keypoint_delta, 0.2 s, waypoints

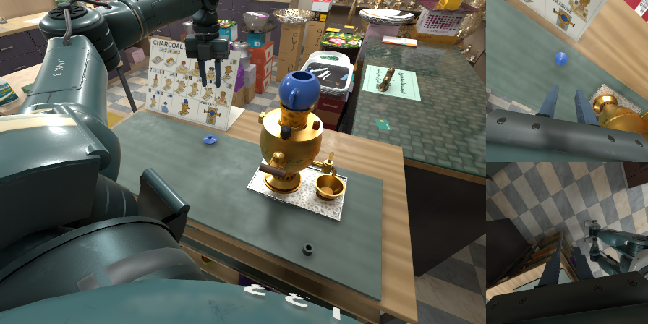R 420 257 -70, 0 100 0, -63 0 -78, 26. L -93 287 637, -1 100 0, 100 1 -9, 30. Base. Head 45 44. Camera 543, 0 70 72, 100 0 0

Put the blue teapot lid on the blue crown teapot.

R500500500 L484540512498501506498501500
